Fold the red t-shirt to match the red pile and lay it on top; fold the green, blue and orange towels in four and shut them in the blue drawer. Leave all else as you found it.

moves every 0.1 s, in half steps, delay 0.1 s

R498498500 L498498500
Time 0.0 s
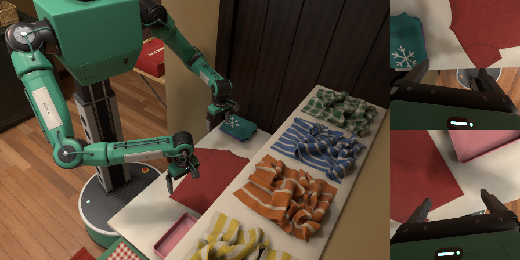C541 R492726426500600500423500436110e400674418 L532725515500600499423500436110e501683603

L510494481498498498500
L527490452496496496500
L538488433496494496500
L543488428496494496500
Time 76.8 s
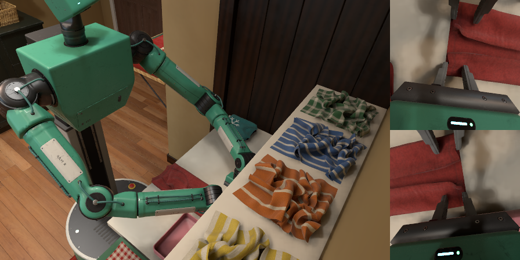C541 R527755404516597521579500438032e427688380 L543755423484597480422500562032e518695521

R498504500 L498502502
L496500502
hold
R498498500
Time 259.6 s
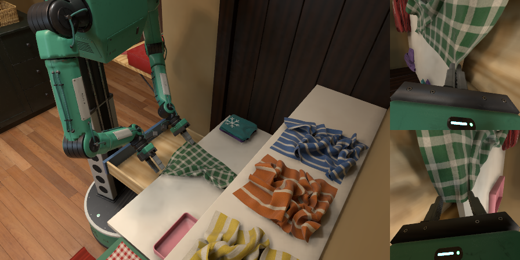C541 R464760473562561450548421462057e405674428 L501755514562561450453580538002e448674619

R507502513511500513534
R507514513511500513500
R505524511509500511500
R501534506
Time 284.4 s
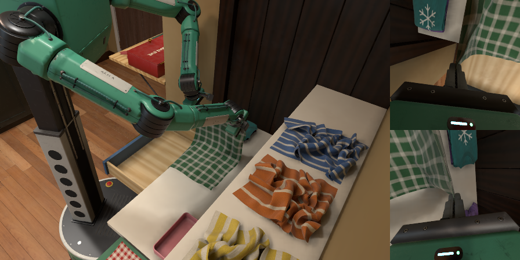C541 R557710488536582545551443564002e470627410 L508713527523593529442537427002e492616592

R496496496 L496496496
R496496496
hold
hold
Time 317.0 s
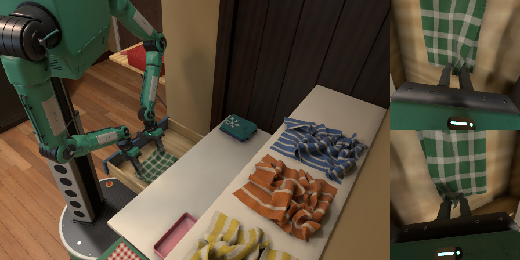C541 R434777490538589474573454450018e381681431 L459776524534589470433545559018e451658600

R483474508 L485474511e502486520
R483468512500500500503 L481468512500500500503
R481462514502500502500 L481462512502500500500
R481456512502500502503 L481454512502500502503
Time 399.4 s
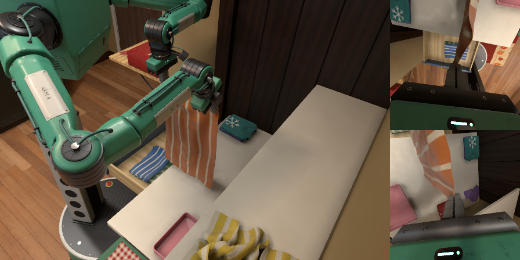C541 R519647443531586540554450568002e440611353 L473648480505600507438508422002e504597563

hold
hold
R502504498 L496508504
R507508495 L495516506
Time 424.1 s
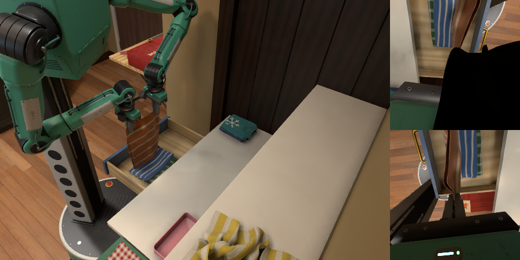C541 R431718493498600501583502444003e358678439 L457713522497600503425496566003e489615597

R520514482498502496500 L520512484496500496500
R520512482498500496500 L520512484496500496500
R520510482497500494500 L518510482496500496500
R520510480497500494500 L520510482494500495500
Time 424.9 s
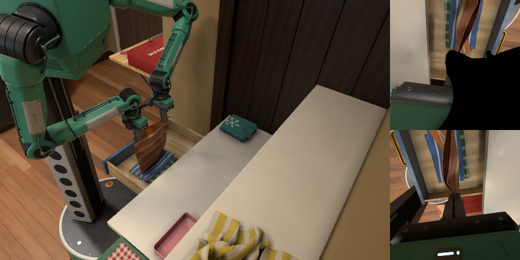C541 R441724485506600496582492444003e363680434 L467719515504600496425506566003e490619593

R522518480497500494500 L522516482495500493500
R524518478497500494500 L522518480495500493500
R524520478495500491500 L522520478495500493500
R524522480495500491500 L524522480495500493500
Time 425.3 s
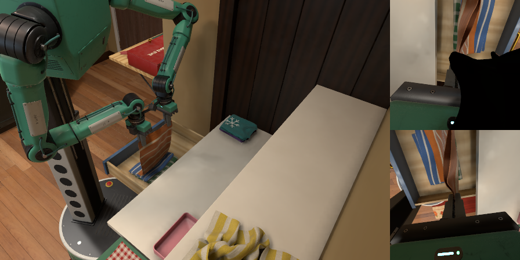C541 R447728481511599493582487444003e366680431 L473723510509599492426512566003e490621591

R524522480497500494500 L524522480495500493500e501510486
R524522478497500494500 L524524480495500493500e501510484
R524524478495500491500 L524524478495500493500
R522526478495500493500 L522526480495500493500
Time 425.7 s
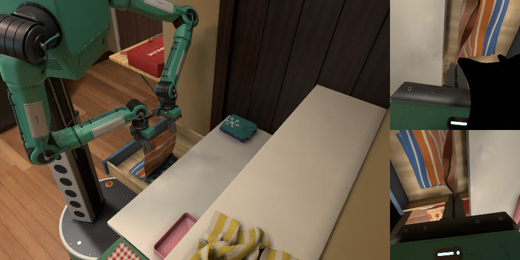C541 R453733477516598489581481445003e369680428 L478729506513598489426517565003e490624587

R522526478497500494500 L522526480493500493500
R524526480497500492500 L522526480493500493500
R522528482495500491500 L522528482495500491500
R520530482495500493500 L522530484495500491500
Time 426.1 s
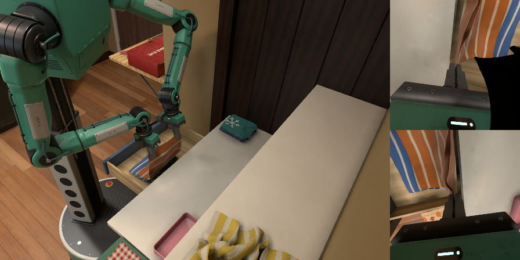C541 R458740472521597486580475445003e371681426 L484735502518597484427524564003e489629585

R520530482497500494500 L520532484493500491500
R520528484497500494500 L518528484493500491500
R511516489 L509516489
hold
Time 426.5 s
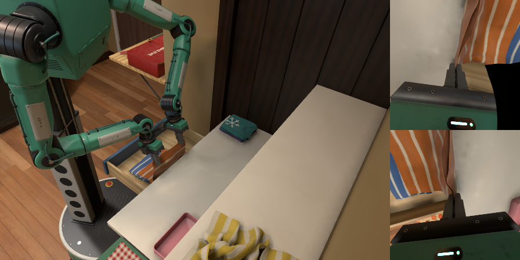C541 R463746469525595483579470446003e374681425 L488742498523595480429530563003e487633583

R496498500500500498500
hold
hold
hold
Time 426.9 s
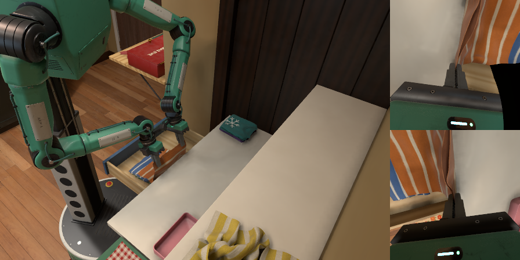C541 R463746469526595483578469446003e373681425 L488742498523595480429531563003e487633583

R494508503498500498500 L491510507496500496500
R489518509496500496500 L485520513495500493500
R487520513495500493500 L480522516495500493500
R487518513495500493500 L480520516495500493500
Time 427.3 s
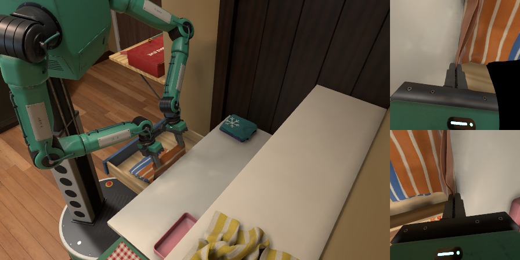C541 R461750470528594481578466447003e372681426 L486745500526594477430535562003e483637586

R485518511497500494500 L480520516493500491500
R485518513497500492500 L480518516493500491500
R481518514495500489500 L478516518491500489500
R478516516493500489500 L476516520491500489500
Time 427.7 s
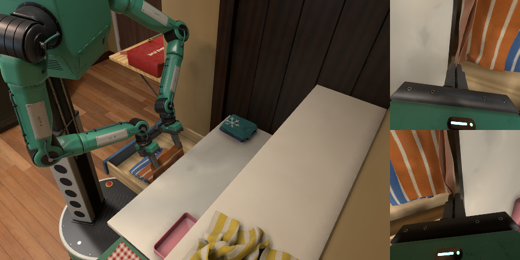C541 R458753473533592478576461448003e370681428 L482749504531591472432541560003e476642592

R478516518493500491500 L474516522491500489500e468520525
R478518518493500491500 L474516522491500489500e468520525
R478520516495500491500 L474520520493500489500e462522525
R476522518495500491500 L474522520493500491500
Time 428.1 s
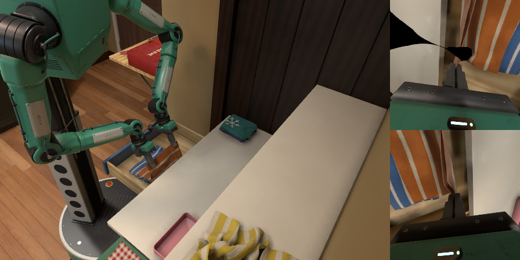C541 R454758477539588473573453450003e368681432 L477754509538586467435550557003e468647597

R478522518495500491500 L476522520493500491500
R478524518495500491500 L476524522493500491500
R478526516495500491500 L474526520493500491500
R480528516497500494500 L474528520493500491500
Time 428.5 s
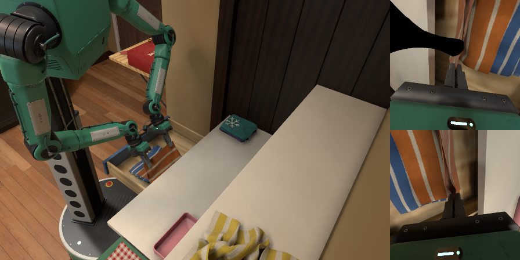C541 R449763481544584470570446452003e367680436 L472759513543582462438557554003e459651602

R481528514497500494500 L476526518493500491500
R481530512495500491500 L478528518495500491500
R483530512495500491500 L481528514495500493500
R483528512497500494500 L481528512495500493500
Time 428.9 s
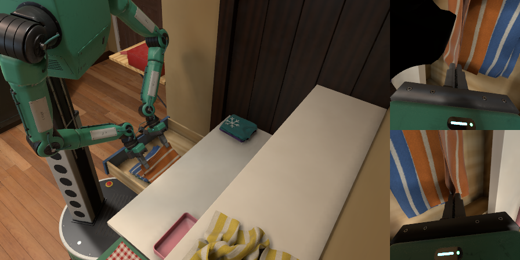C541 R445770485549581467566441454003e368680440 L467766517548577458442563551003e451656603

R485528511496500496500 L485526511497500494500
R487526507496500496500 L485522509496500496500
R492514503 L492512503
hold
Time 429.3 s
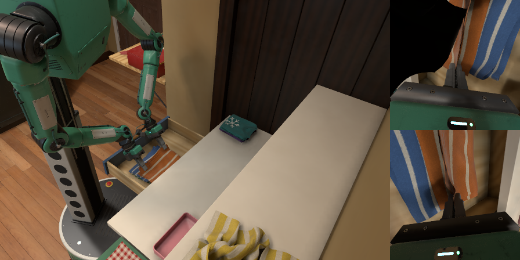C541 R442776487552578465564437456003e371680444 L464771520550574456444567549003e446659603

hold
L498498498
R498498498500500500514 L498498500500500500514
R498496498 L498496500
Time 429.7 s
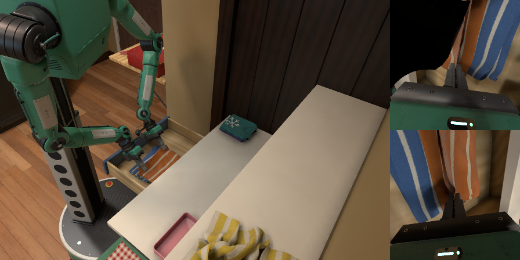C541 R442776487552578465564437456007e370680444 L464772520550574456444567549003e446659603

R498494500 L498492500500500498515
R498492500 L498490500e508496503
R496490502 L496490502
R489486505 L491486505
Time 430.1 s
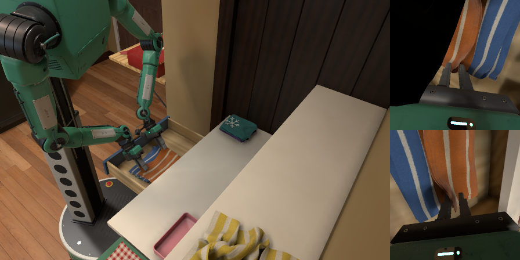C541 R442775487552578465565438456017e369680444 L464770520551574456444567549018e447658603

R485480509 L483482510
R481474510 L479476514
R479470514500500500503 L477470514500500500503
R477464514502500502500 L476464516504500502500
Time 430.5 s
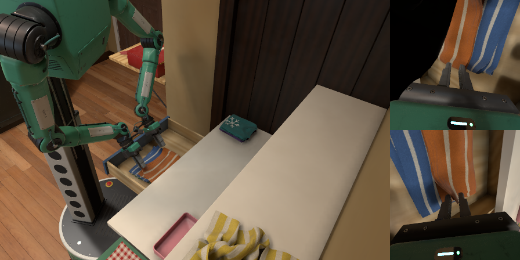C541 R439770490552578465565438456017e365679443 L460766523550574456444567549018e446655608

R479456514504500504505 L474458516505500507500
R479444514507500511500 L476446516507500511500e519462532
R481440512509500513500 L479440512509500511500
R487462507 L489460505507502507500
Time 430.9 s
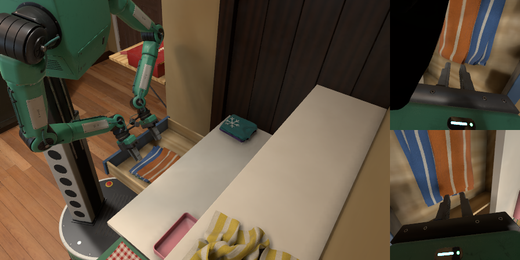C541 R435759493547583468568444454022e357678442 L455755526546579459440561552021e449648615

R496486502502502502500
hold
hold
R498500498
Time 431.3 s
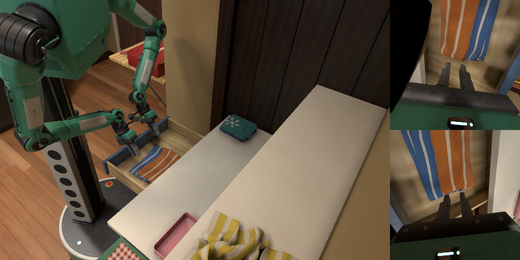C541 R434756494545584469569446452022e356677442 L455752527544581461440559554021e450647616

hold
hold
R498500498
hold
R498500498
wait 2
R479478484502498502518 L466496517507498509500
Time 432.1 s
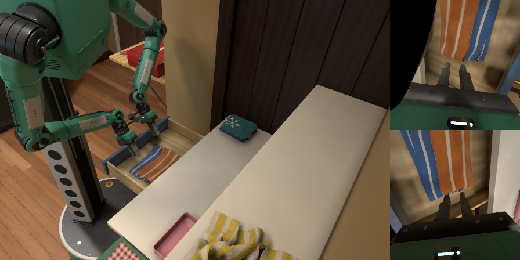C541 R434756494545584469569446452022e356677442 L455752527544581461440559554021e450647616

R461458468504496504500 L434494536514496517500
R451452461504494504500 L422494543518498520500e499486514
R454452460504494504530 L422496541518498522503
R464458452504494504500e463484440 L432508536516498520500
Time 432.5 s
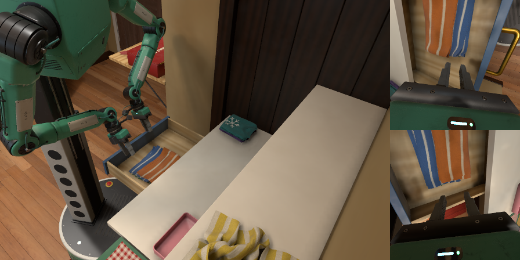C541 R425747486543586473573450453061e346674431 L440751536532590472431543559021e449644619

R473462441502494504500e470484433 L439520532515498515500
R476464437500494502500e472482433 L439526528513496515500
R476464435502494502500 L437526528513496515500
R476464435502494502500 L439524528513498515500
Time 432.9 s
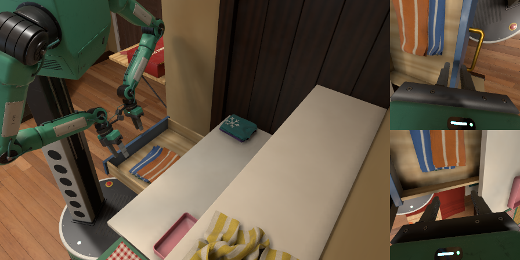C541 R419739473542588477576452456070e339670416 L426757543522596482426528561024e447646618

R474464437500496502520 L443526527513498515500
R471470441500496502500 L467538513507498509500
R471474445500496500500 L492548499e499526472
R469476447500496498500 L503552494
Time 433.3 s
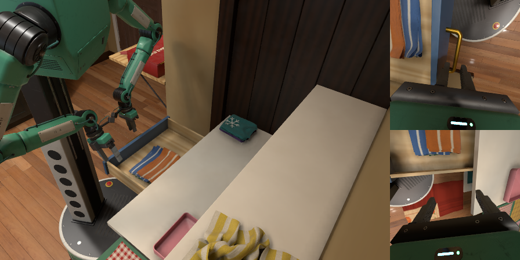C541 R413731459542588479578453459090e333663402 L419767546515598488423520561024e445651615

R470480451500496500500 L503548494
R481488468 L500530496
hold
L500500500
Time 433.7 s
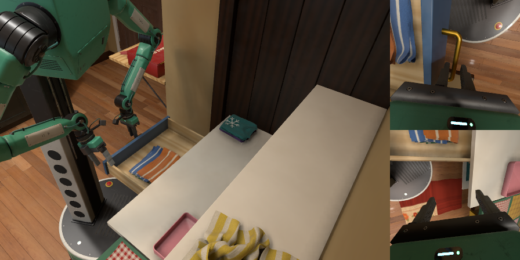C541 R409729453542589480579454460090e331658394 L419772545515598488423520561024e444654611

hold
hold
hold
L502518496
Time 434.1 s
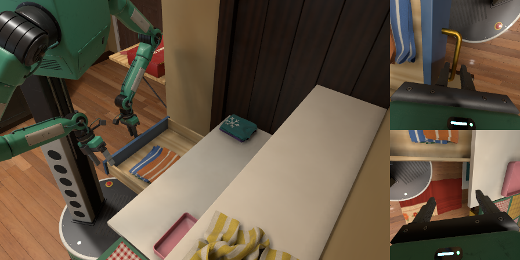C541 R409729454542589479579454460090e331658394 L420772546515598488423520561024e444654611

L507538495500500500493
L507540495
L507530495
L511516489
